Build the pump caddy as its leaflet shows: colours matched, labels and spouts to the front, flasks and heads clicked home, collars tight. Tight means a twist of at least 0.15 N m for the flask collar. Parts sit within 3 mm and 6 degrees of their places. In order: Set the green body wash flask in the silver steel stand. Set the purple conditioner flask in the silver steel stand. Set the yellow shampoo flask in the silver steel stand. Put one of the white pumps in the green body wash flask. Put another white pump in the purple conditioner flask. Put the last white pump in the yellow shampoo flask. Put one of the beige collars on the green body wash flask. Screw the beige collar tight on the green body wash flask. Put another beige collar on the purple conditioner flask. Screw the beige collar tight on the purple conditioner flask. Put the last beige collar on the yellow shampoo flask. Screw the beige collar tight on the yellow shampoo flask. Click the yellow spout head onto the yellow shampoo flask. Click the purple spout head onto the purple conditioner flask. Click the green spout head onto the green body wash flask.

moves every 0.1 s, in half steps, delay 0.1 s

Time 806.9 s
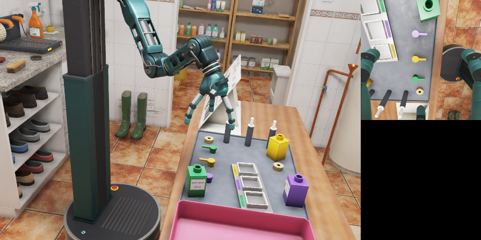C526 R529618507500600498421501562148t500416653i573542653m427542653e480593565

hold
R499498502497498496500t500506500i495497500m505497500
R500494504491496491500t500512500i490494500m510494500
R499492511478492482500t500511500i490494500m510494500
R497492519465486471500t500509500i491495500m509495500
R494498529451476464500t500506500i491495500m509495500
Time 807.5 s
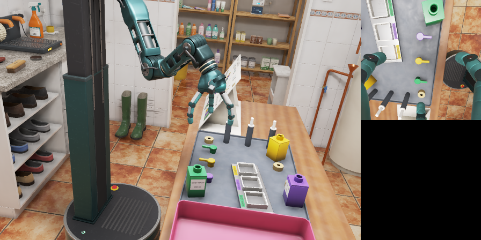C526 R529617508509599488419515557128t500427653i563536653m438536653e477597568

R494500538439468460500t500505500i491495500m509495500
R496502547437462466500t500505500i491495500m509495500
R498504557438456477500t500507500i491495500m509495500
R501510568449444499500t500508500i491495500m509495500
R503516582465434520500t500508500i496498500m504498500
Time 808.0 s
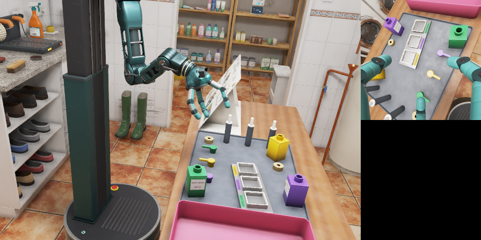C526 R529617519544575451417555510102t500437653i550529653m450529653e457613594

R505522588474434529500t500508500i496498500m504498500
R506528586476440526500t500504500i500500499m500500499
R504528572479456514500t500505499i487493498m513493498
R503522551486476506500t500498500i499499500m501499500
R501514530495490502500t500503500
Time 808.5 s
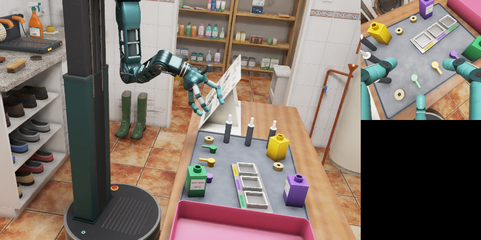C526 R530622539552573457416535458082t500447652i541524652m459524652e450614603

hold
hold
hold
R501500498500500500500
B500500498
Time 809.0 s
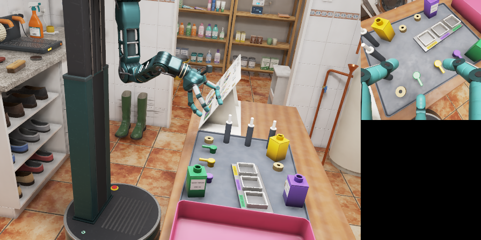C526 R531624541553573457417534456086t500449653i544525653m456525653e449615606

B500500491
B500500482
B500500472
B500500463
R498500499 B500500454
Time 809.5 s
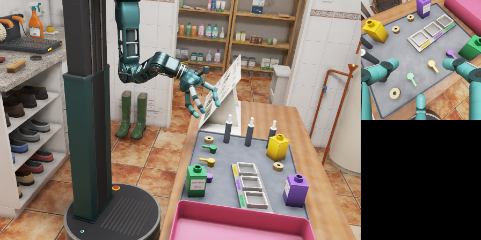C526 R526623535550573454415534461086t500449653i544525653m456525653e448615605

R498500499 B500500447
R498500499 B500500440
B500500433
B500500427
R498500499 B500500423
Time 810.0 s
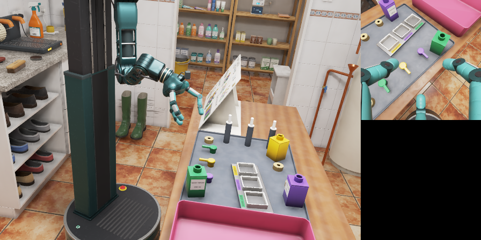C526 R507623516540573445408534479086t500449653i544525653m456525653e446615601

B500500419
B500500416
B500500414
B500500414
B500500413
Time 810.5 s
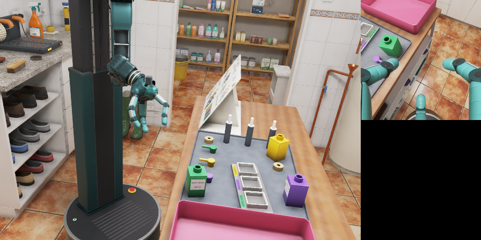C526 R474623496522573435406534507086t500449653i544525653m456525653e441615595

B500500415
B500500417
B500500420
B500500424
B500500430
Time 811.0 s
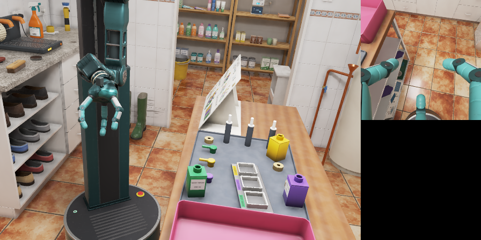C526 R437624487502573432413534534086t500449653i544525653m456525653e434615592

B500500436
B500500443
B500500450
B500500458
R503500499 B500500466
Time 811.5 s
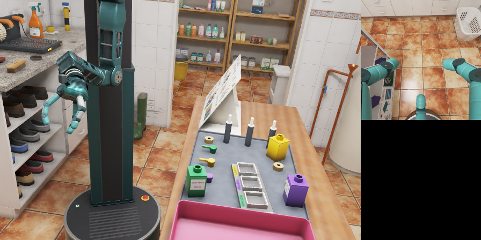C526 R410623488488573433422534552086t500449653i544525653m456525653e428615591

B500500476
B500500486
R503500499 B501500494
B508500499
B520500501
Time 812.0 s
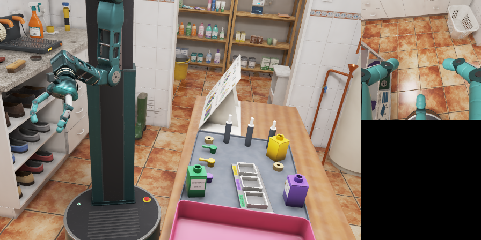C526 R402623489483573434425534557086t500449653i544525653m456525653e427615590

B535500501
B547500501
B556500501
B562500501
B566500501
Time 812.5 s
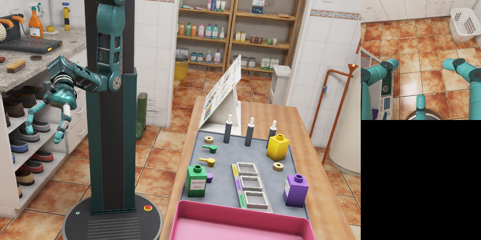C526 R407624464483573434425534557086t500449653i544525653m456525653e431615566

B566500501
B561500500
B554500500
B545500500
B533500501
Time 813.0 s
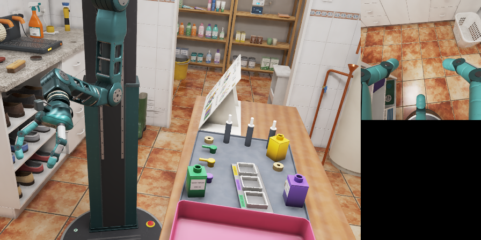C526 R413624436483573434425534557086t500449653i544525653m456525653e436615541

R498496508 B519500500
B506500502
B500500509
B499500521
R502500501 B500500535
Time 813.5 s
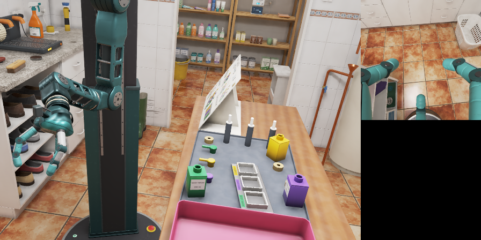C526 R416623430485573434424534555086t500449653i544525653m456525653e438615532

R505502496 B500500546
B500500556
R503500499 B500500564
B500500572
B500500577
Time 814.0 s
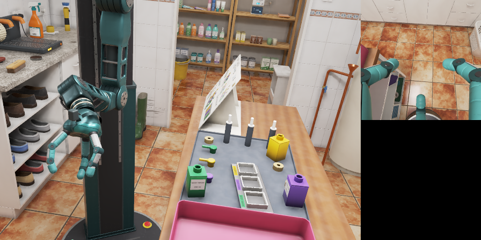C526 R440624428497573432415534540086t500449653i544525653m456525653e442615532

R502500501500498500500 B500500581
B500500582
B500500582
B500500580
B500500576
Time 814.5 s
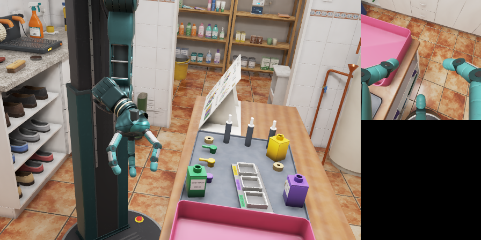C526 R477624434517573434407534513086t500449653i544525653m456525653e449615535

B500500570
B500500562
R498500499 B500500553
B500500542
R498500499 B500500531
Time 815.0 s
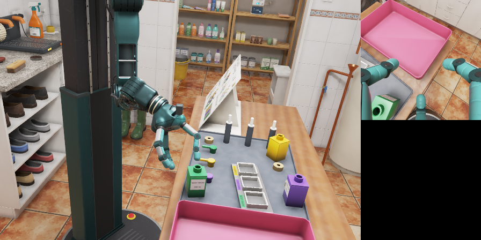C526 R505624448533573440406534491086t500449653i544525653m456525653e454615539

R498500499 B500500518
R498500499500502500500
hold
R498500499
hold
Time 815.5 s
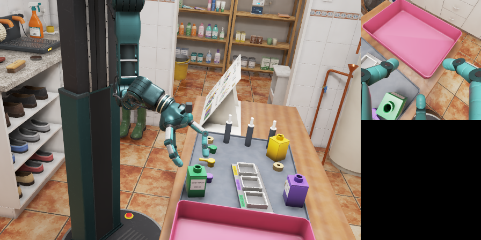C526 R508624450534573441407534489086t500449653i544525653m456525653e455615540

hold
hold
R502494505505498503500
R503492515512496506500
R509494531526494511500
R513502549541490516500
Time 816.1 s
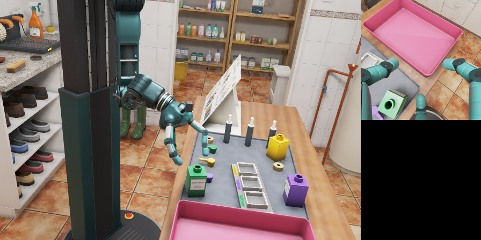C526 R508623452533577446406532489086t500449653i544525653m456525653e456614536

R517518567556484522500
R522532576564482524500
R522546567560484519500
R520552553548486516500
R515546532529492508500
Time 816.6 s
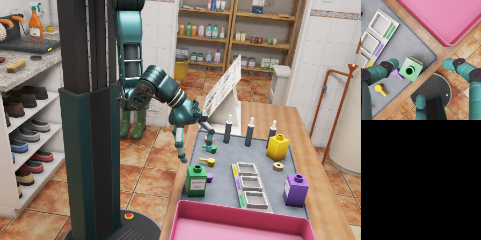C526 R513629468523597488403522489086t500449653i544525653m456525653e461612525

R508532515512496504500
R502516505
hold
R500500500501500498500
hold
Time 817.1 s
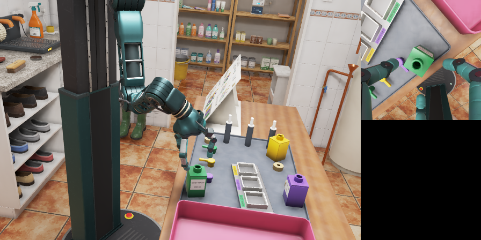C526 R515636473519598502403519488086t500449653i544525653m456525653e462612525

hold
R503512499
R506526501
R508540502
R511548501499500502500
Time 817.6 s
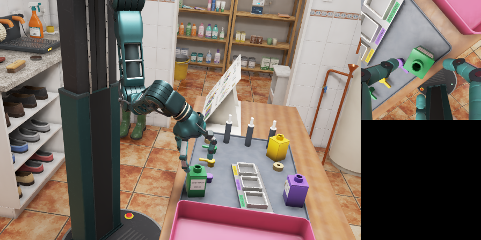C526 R515639473519598502403520488086t500449653i544525653m456525653e462612525

R511552501
R509548500
R506536501
R504524502
R502512501
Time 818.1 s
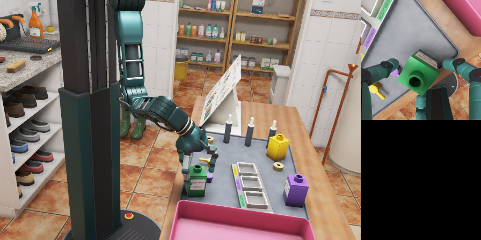C526 R518651473519598502402519488086t500449653i544525653m456525653e462613528

hold
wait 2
R500500500
Rt500505500i496498500m504498500
hold
Rt500505500i496498500m504498500
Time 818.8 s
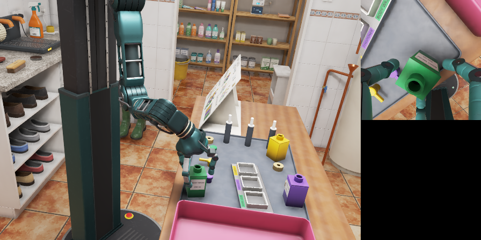C526 R518652473519598502402519488082t500451653i543525653m457525653e461613528

Rt500505500i496497500m504497500
Rt500505500i496497500m504497500
Rt500505500i495497500m505497500
Rt500505500i495497500m505497500
Rt500506500i495497500m505497500
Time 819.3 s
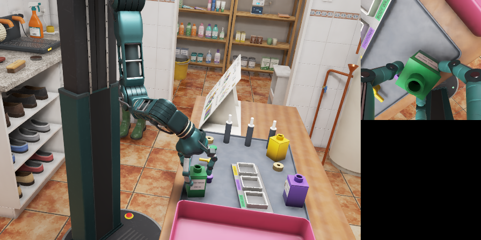C526 R518652473519598502402519488068t500458653i537521653m463521653e461613528

Rt500506500i495497500m505497500
Rt500502499i498499499m502499499
Rt500513496i483490494m517490494
Rt500525490i469482485m531482485
Rt500533485i460477477m540477477
Rt500532486
R500494500t500530487i461478478
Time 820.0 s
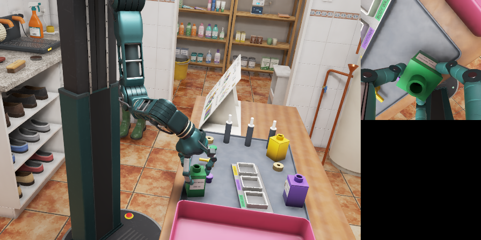C526 R518652473519598502402519488057t500465651i532519652m467519652e461613528

R500482500
R503468499492502494500
R506456501479502485500
R512456504462504474500
R516464504445504463500
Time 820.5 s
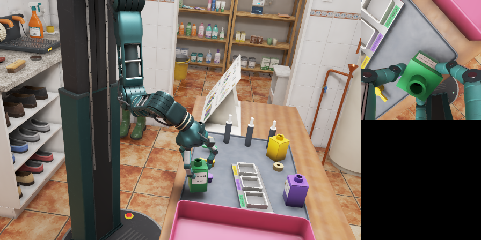C526 R520644473528595487405527486057t500465651i532519652m467519652e459614534

R521472504437496461500
R522480500432482470500
R524486497432470483500
R525492495434460498500
R528492494436452512500
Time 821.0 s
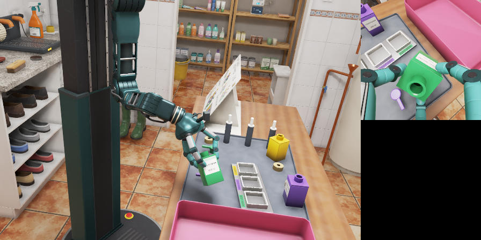C526 R525639472552569450416532457057t500465651i532519652m467519652e451615550

R528492494438450525500
R525492495440450534500
R525494495443450541500
R525494495448450545500t500529488i461479478m539479478
R523496494450450546500i461479478m539479478
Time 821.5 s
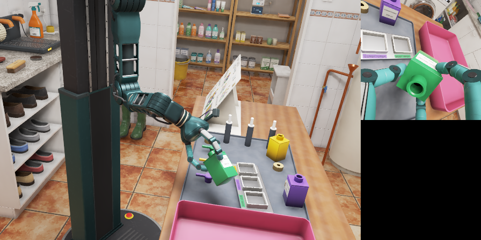C526 R533637470560555442449472419057t500465651i532519652m467519652e454615543

R522496493450450546500i461479478m539479478
R521496495450452546500i461479478m539479478
R522496496450452546500i461479478m540479478
R522498496450452546500i461479478m540479478
R522498496448452545500i461479478m540479478
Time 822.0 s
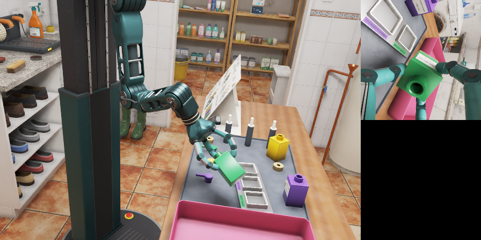C526 R538636469563555444499429429057t500465651i532519652m467519652e460614536

R521498495448454545500i460479478m540479478
R520500497448454545500i460479478m540479478
R521498495446452544500i460479478m540479478
R520500497446452544500i460480478m540479478
R522500496446454544500i460480478m540479478
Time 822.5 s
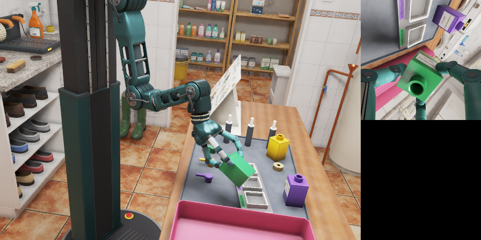C526 R544636468564554446553417480057t500465651i532519652m467519652e467613534

R522500496444454543500i460480478m540480478
R521500495444454543500i460480478m540480478
R520502497444454543500i460480478m540480478
R522500496444454543500i460480478m540480478
R522502496444454543500i460480478m540480478
